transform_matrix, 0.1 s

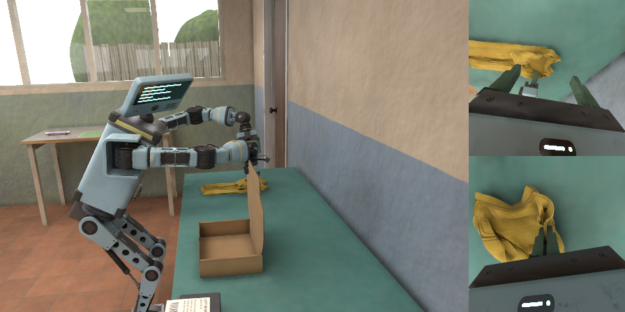R 661 -8 29, 14 1 -99, 11 -99 0, 3. L 664 175 162, 12 -41 -90, 99 4 12, 98. Base. Camera 392 -1763 693, 9 96 -27, 99 -10 -3
right matrix: 0.985 0.105 0.137 0.661 0.104 -0.994 0.014 -0.008 0.138 0.001 -0.990 0.029; gripper: 0.003
left matrix: 0.013 0.992 0.123 0.664 0.910 0.039 -0.413 0.175 -0.415 0.117 -0.902 0.162; gripper: 0.098
base: 0.000 0.000 0.000

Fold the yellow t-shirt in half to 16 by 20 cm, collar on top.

right matrix: 0.985 0.105 0.138 0.660 0.105 -0.994 0.014 0.000 0.139 0.001 -0.990 0.034; gripper: 0.001
left matrix: 0.013 0.992 0.123 0.664 0.910 0.039 -0.414 0.176 -0.415 0.117 -0.902 0.162
